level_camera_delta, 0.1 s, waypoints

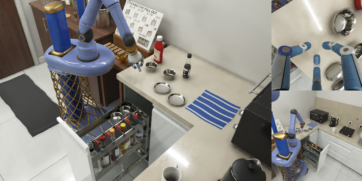R 25 924 1339, 25 93 25, 94 -17 -29, 32, tips 0 -24 146, 21 12 146, -20 12 146. Base. Camera 1480, 0 65 76, 100 -1 0

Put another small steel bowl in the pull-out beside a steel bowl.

R533493535500500500499t500500500i500500500m500500500 B500500500
